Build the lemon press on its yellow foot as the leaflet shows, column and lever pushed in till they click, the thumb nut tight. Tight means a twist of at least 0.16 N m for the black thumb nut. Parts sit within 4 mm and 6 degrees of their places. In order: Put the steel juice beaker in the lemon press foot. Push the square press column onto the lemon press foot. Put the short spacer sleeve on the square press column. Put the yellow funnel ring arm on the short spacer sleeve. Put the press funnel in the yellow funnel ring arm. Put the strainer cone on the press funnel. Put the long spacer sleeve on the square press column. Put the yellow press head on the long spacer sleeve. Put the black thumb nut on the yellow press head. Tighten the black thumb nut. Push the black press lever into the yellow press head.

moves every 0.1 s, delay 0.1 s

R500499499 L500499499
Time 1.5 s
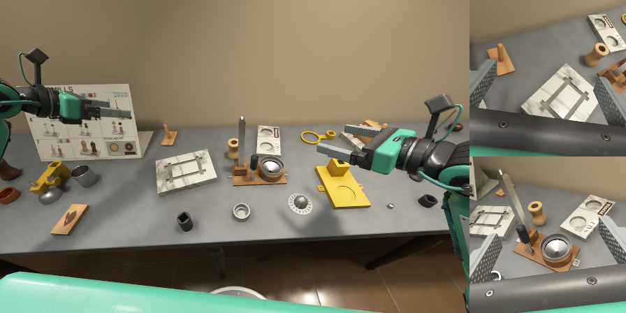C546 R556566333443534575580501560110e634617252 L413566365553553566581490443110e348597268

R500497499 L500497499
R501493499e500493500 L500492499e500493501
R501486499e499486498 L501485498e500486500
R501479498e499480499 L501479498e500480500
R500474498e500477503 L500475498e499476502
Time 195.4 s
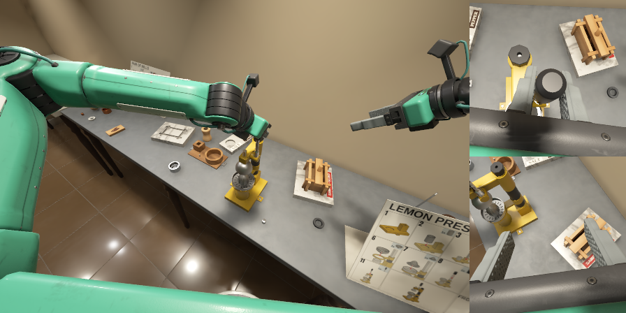C546 R579562345460571558582499557079e657556248 L519583361549570551571502430025e399531332

L498503501
L498500500
L498497500
hold
L498497499
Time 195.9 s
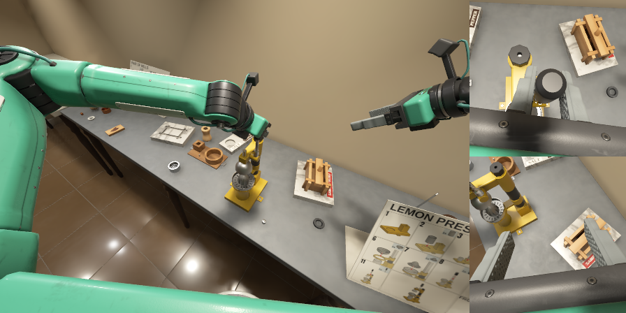C546 R578562345460571558582499557079e657556247 L519582360549571551571501430025e399531331

hold
hold
L498498499500500501523
hold
hold
hold
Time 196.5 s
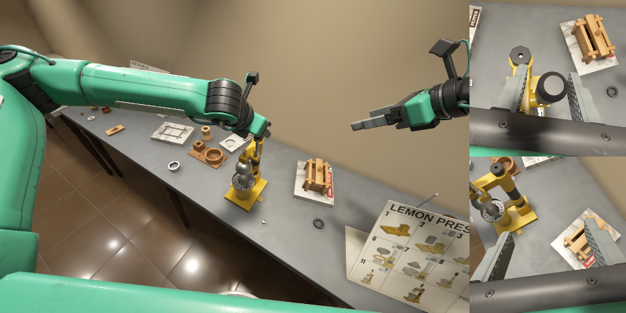C546 R578562344460571558582499557079e657556246 L518582360548571551571502430048e399531331

hold
hold
hold
L493492492
L486484485e488488491
L480478480
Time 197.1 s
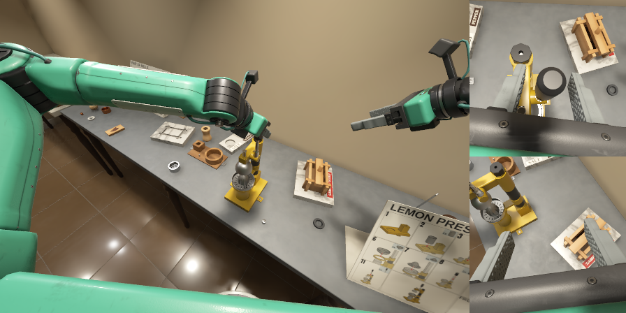C546 R578562344460571558582499557079e657556246 L517580358548572550571502430048e398530331

L475476478
L468478480
L461482482
L456487486e458501473
L453491488e457504469
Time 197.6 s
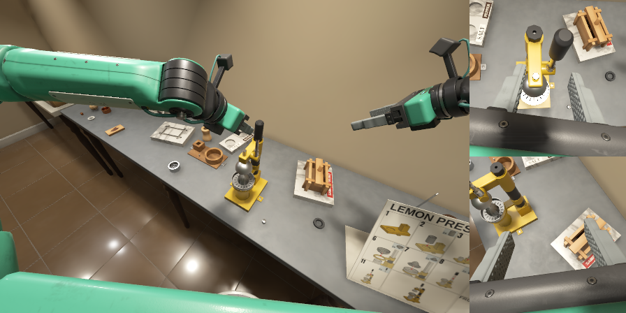C546 R578562345460571558582499557079e657556247 L501569349548571551571502430048e383524321

L453492490e456507466
L456493490e460510466
L466494492e470508472
L477496494
L489498497
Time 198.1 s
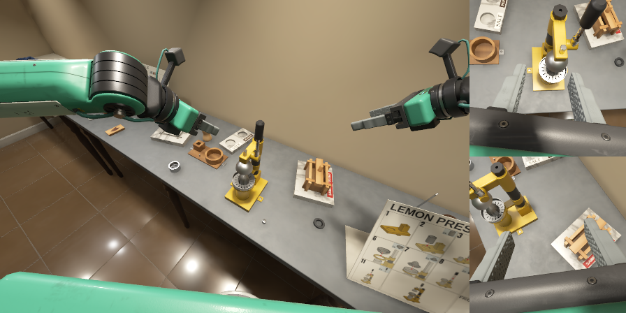C546 R579562345460571558582499557079e657556247 L480566345548572551571502430048e362528305

L496499499
hold
L500499499
hold
hold
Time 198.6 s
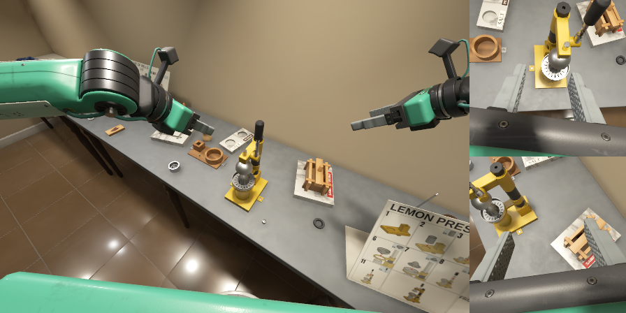C546 R579562345460571558582499557079e657556247 L478565345548572550571502430048e359529302

hold
hold
hold
hold
hold
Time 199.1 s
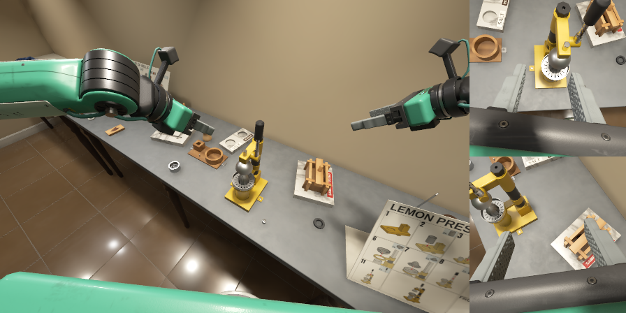C546 R579562345460571558582499557079e657556247 L478565345548572551571502430048e359529302

hold
hold
hold
hold
hold
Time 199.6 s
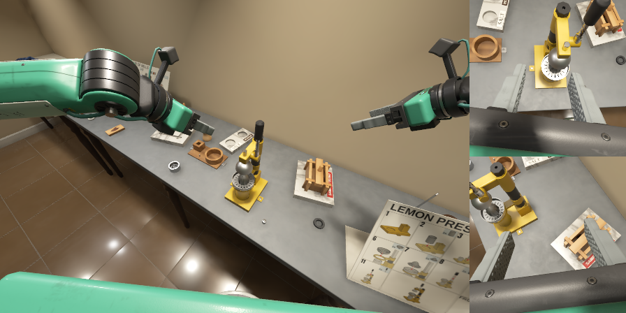C546 R579562345460571558582499557079e657556247 L478565345548572551571502430048e359529302

done
